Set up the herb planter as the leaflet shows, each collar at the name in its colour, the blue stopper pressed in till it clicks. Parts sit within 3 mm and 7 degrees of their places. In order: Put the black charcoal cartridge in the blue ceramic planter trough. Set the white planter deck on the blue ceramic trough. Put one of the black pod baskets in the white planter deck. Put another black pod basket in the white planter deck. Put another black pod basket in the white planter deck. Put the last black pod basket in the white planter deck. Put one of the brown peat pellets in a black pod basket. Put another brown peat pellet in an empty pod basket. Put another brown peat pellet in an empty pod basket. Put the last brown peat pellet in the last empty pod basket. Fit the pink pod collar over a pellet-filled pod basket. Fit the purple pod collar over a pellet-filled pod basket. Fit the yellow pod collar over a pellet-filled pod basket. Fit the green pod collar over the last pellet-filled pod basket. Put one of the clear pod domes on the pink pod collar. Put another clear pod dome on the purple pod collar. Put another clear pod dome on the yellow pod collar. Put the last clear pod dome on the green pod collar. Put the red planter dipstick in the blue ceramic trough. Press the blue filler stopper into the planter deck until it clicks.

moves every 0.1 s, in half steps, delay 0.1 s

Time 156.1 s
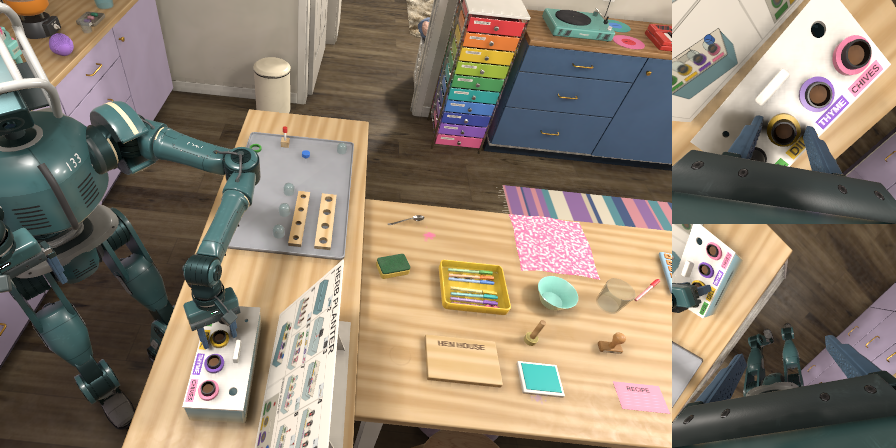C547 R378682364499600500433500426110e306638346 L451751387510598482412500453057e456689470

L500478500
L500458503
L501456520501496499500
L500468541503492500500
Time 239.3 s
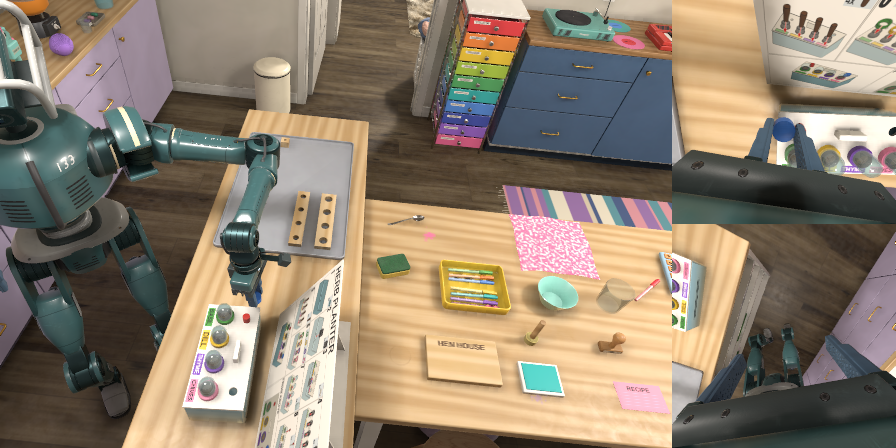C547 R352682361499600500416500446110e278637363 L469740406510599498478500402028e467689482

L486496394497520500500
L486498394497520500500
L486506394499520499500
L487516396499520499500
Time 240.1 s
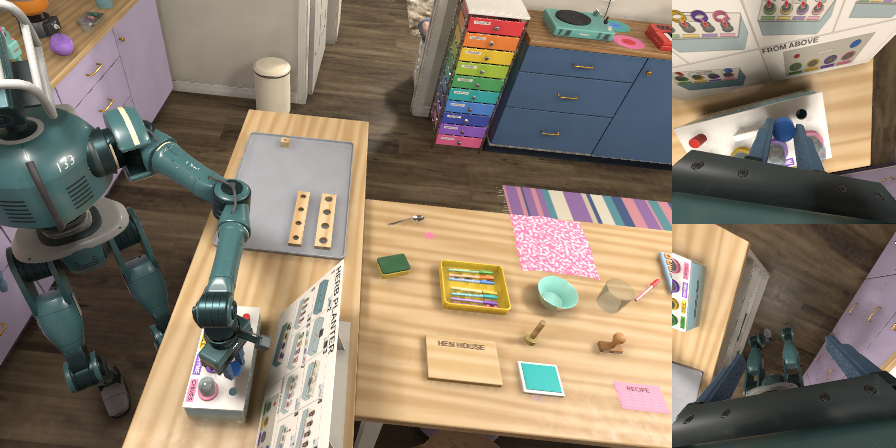C547 R352682361499600500416500446110e278637363 L463743362509600495451500413028e452690440

L499518477
L501506490
L501500499
hold
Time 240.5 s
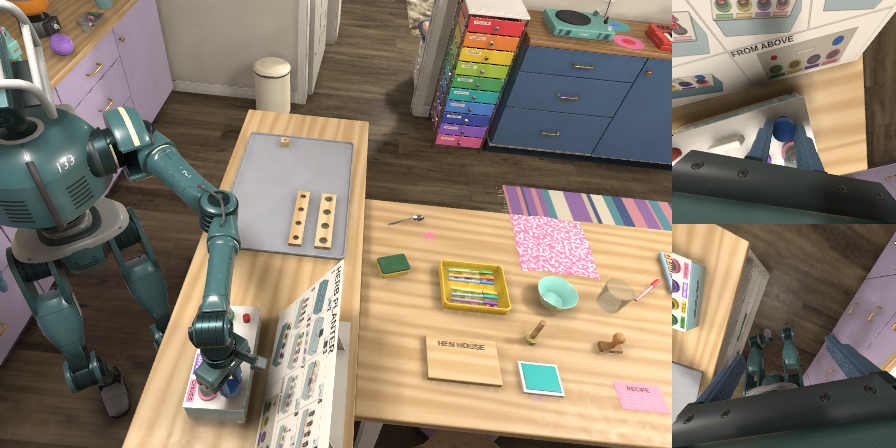C547 R352682361499600500416500446110e278637363 L463747356509599495448500415028e447691434

hold
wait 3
L503504500
L503508500
L501510499
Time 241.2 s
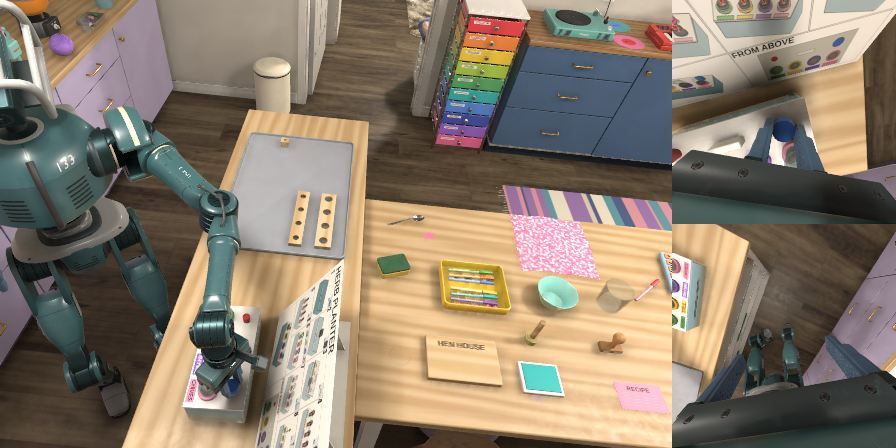C547 R352682361500600500416500446110e278637363 L463747356509599494448500415028e447691434

L500510500
L500516500
L500520500
hold
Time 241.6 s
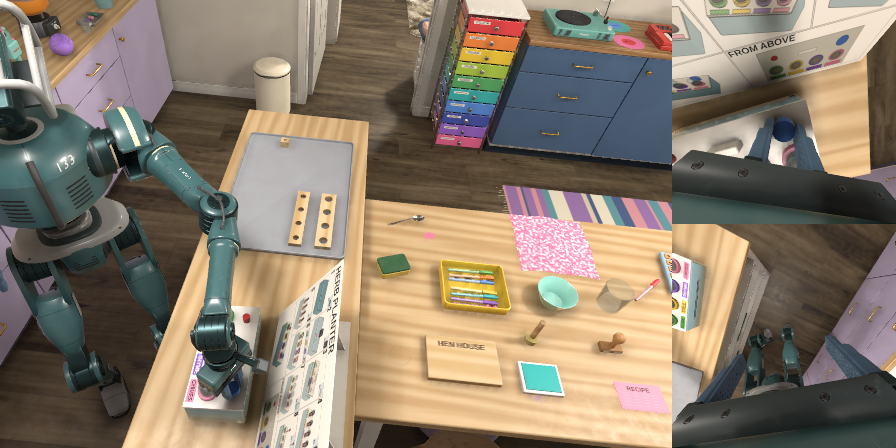C547 R352682361500600500416500446110e278637363 L463750356509599494448500415028e447693434

L500504500
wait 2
L500510500
L500516500
L500522500
L500526500
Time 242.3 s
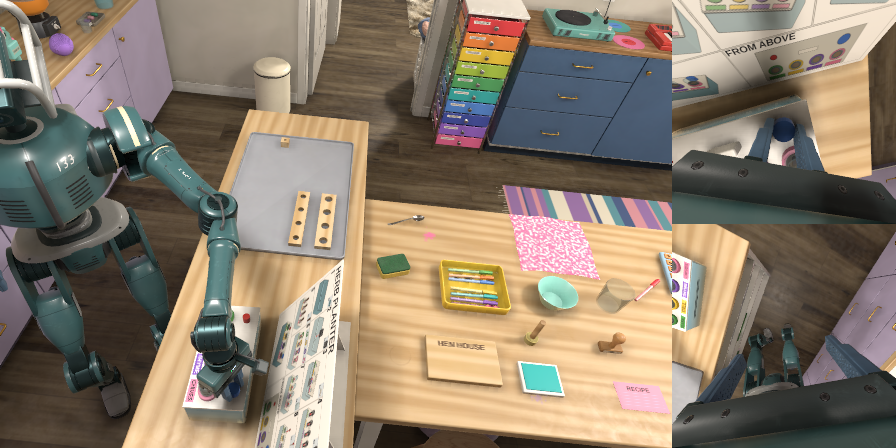C547 R352681362500600500416500446110e278637363 L463751356509599494448500415028e447693433

L500530500
hold
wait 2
L500520500
L500512500
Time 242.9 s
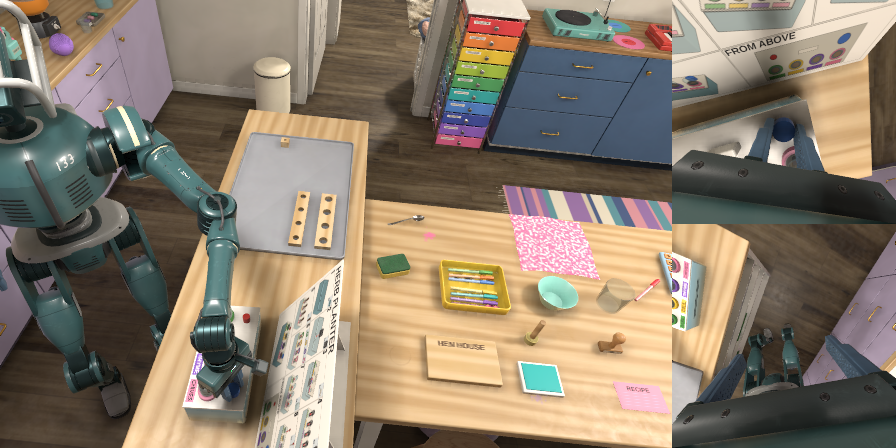C547 R351681362500600500416500446110e278637363 L463751356510599494448500415028e447694433

L500504500
L500496500
L500492500
L500490500
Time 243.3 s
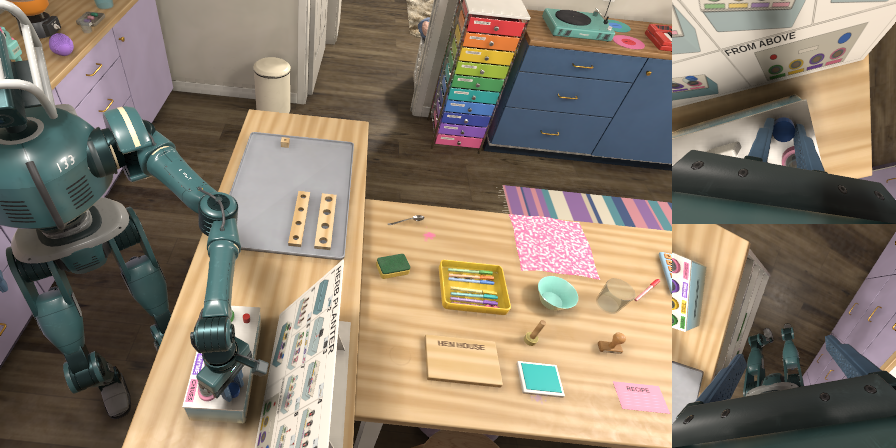C547 R352682361499600500416500446110e278637363 L463751356509599494448500415028e447693434

hold
hold
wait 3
L500502500
L500506500
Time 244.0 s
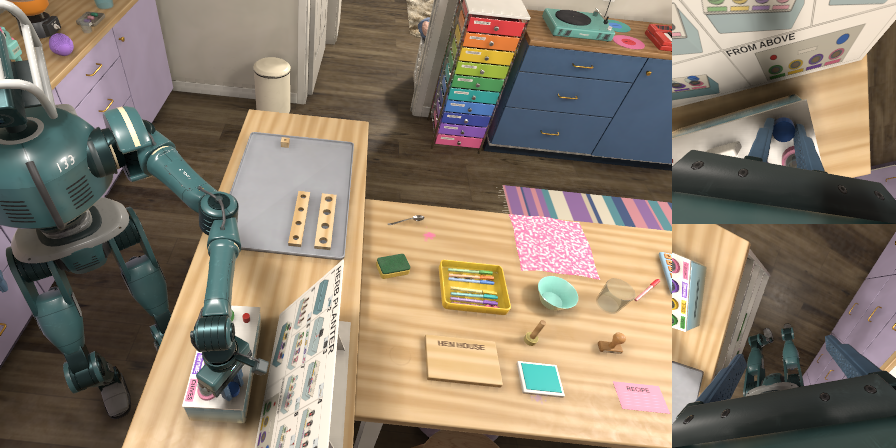C547 R352682361499600500416500446110e278637363 L463750356509599494448500415028e447693434

L500506500
L500504500
L500502500
hold
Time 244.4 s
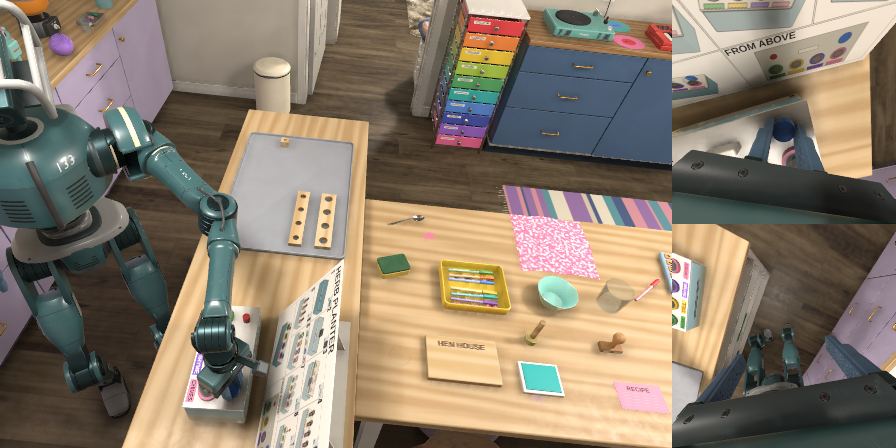C547 R352682361499600500416500446110e278637363 L463751356509599495448500415028e447693433

hold
L500502500500500500515
hold
hold
hold
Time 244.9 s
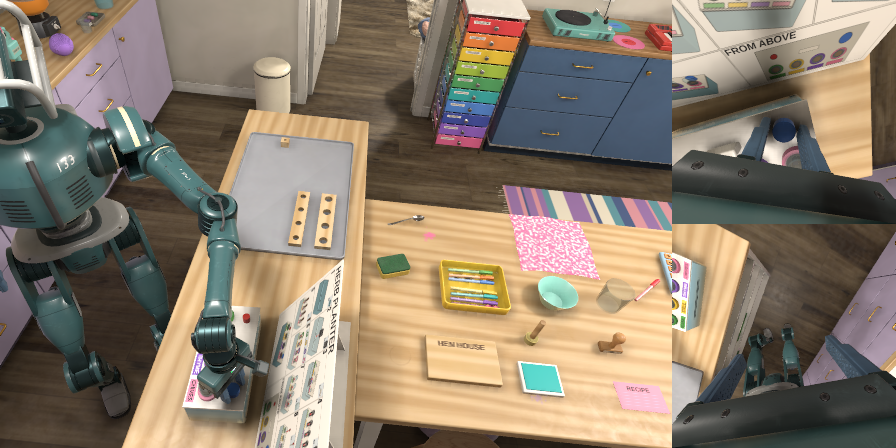C547 R352682361499600500416500446110e278637363 L463751356509599495448500415043e447693433

L500488500
L500468500
L500446500
L499432501
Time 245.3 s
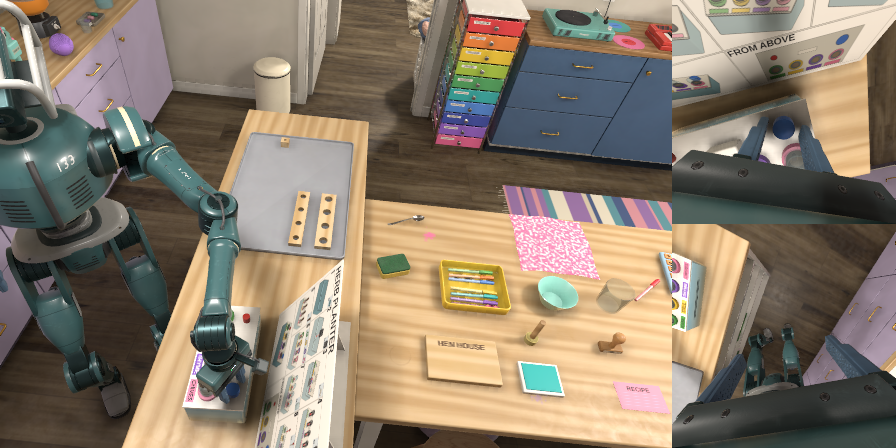C547 R352682361499600500416500446110e278637363 L463747356509599495448500415043e447690434

L491424516
L480420539
L473428554
L470442556
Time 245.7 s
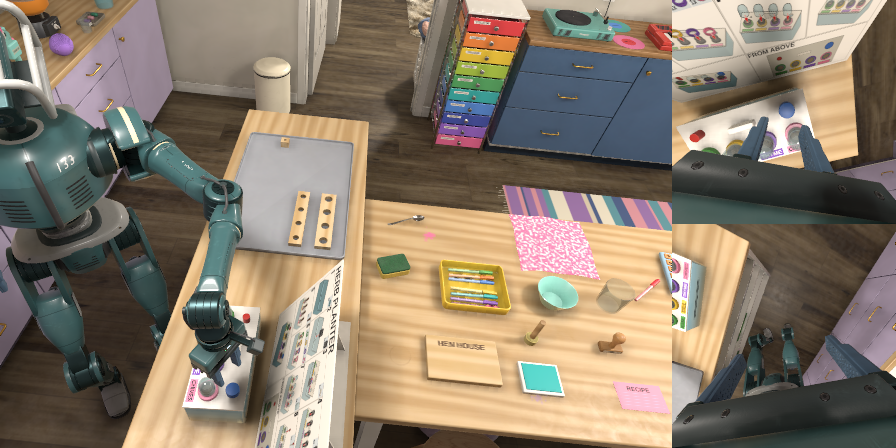C547 R352682361500600500416500446110e278637363 L460730362509599494448500414043e453683441

L472458548501502501500
L480472536
L488484522
L495494509
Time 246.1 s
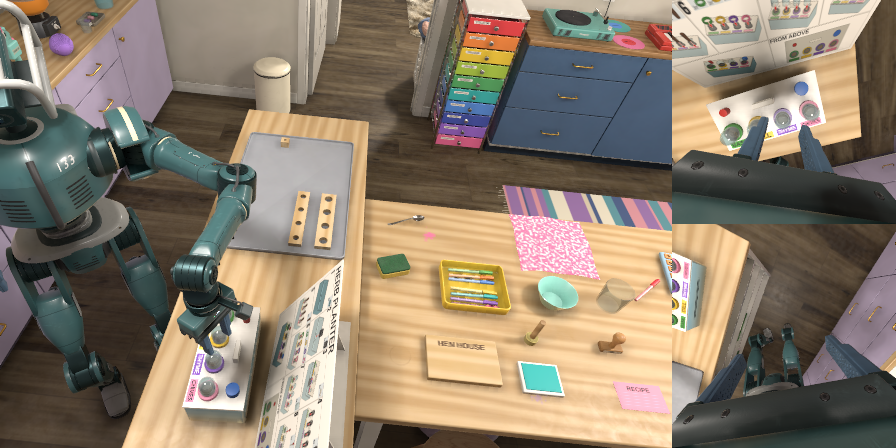C547 R352682361500600500416500446110e278637363 L455722371509599494448500415043e457681448

L499498501
hold
hold
hold
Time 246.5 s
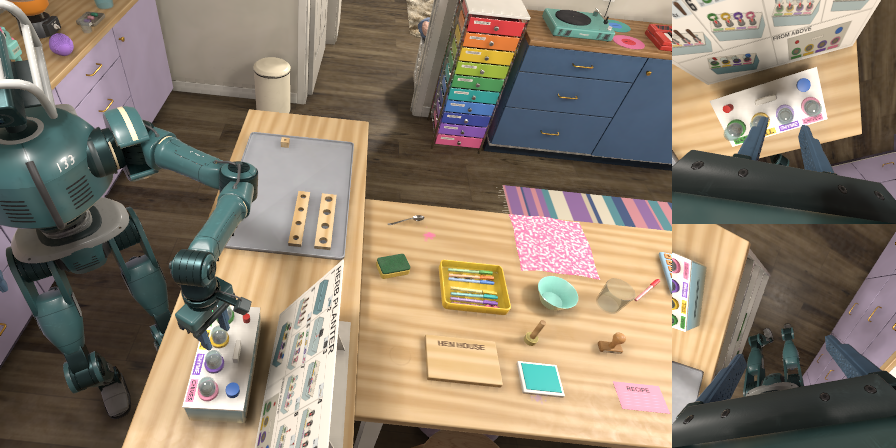C547 R352682361500600500416500446110e278637363 L455721372508599495448500415043e457681448

L500502500
hold
hold
hold
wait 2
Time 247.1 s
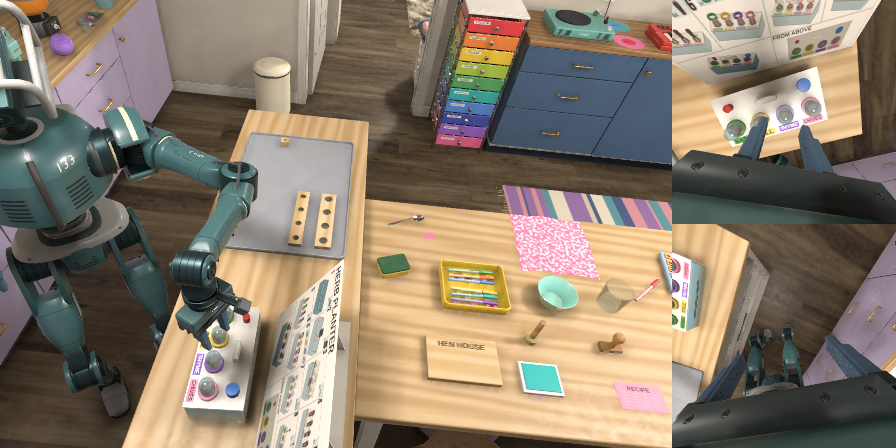C547 R352682361500600500416500446110e278637363 L454721371508599495448500415043e457681448

hold
hold
hold
hold
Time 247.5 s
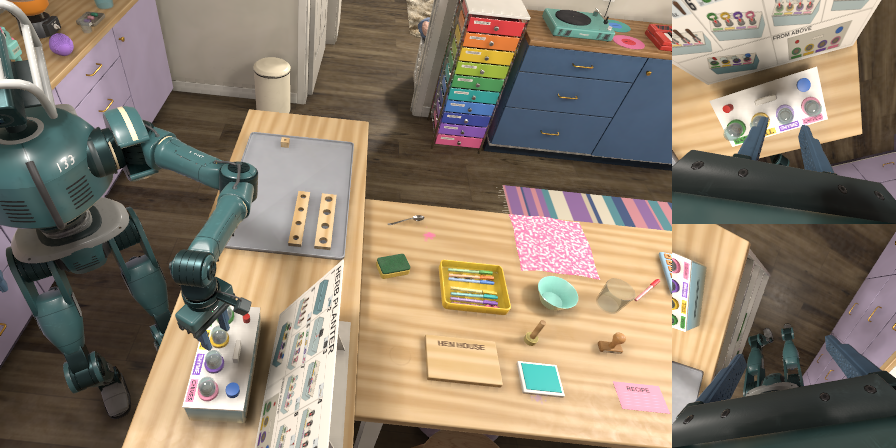C547 R352682361499600500416500446110e278637363 L454721371508599495448500415043e457681448

done
